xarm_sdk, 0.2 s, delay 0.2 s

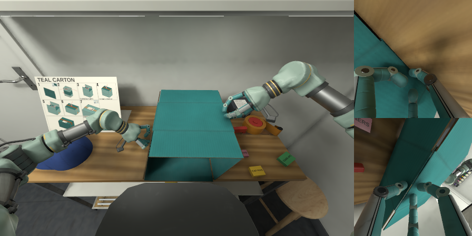R 490 -209 1017, 2 71 -71, 1 71 71, 23, tips 0 -23 149, 15 10 146, -15 10 146. L 496 154 811, 11 -57 -82, 9 82 -56, 11, tips 0 -2 146, 17 -10 109, -17 -10 109. Base. Head 0 45. Camera 106 0 1375, 71 0 -71, 0 -100 0
right.set_servo_cartesian([489.5, -208.9, 1017.2, 135.0, 0.1, 178.8])
right.set_gripper_position(138)
right.move_thumb(0.0, -22.6, 148.6)
right.move_index(15.0, 9.9, 146.4)
right.move_middle(-15.2, 9.9, 146.5)
left.set_servo_cartesian([496.2, 153.7, 811.1, -145.7, 8.2, 179.1])
left.set_gripper_position(65)
left.move_thumb(0.0, -1.8, 145.9)
left.move_index(16.6, -9.5, 108.5)
left.move_middle(-16.8, -9.7, 108.5)
base.move(0.0, 0.0, 0.0)
head.move(0.0, 44.8)

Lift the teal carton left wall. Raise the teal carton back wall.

right.set_servo_cartesian([490.7, -203.6, 1021.8, 135.0, 0.1, 179.5])
right.set_gripper_position(135)
right.move_thumb(0.0, -21.4, 147.8)
right.move_index(15.5, 9.0, 146.8)
right.move_middle(-15.9, 9.4, 146.7)
left.set_servo_cartesian([492.6, 118.1, 810.8, -145.3, 8.4, 179.5])
left.set_gripper_position(75)
left.move_thumb(0.0, -4.1, 144.3)
left.move_index(16.1, -9.9, 108.8)
left.move_middle(-16.6, -9.7, 108.9)
base.move(0.0, 0.1, 0.0)
head.move(0.1, 44.8)
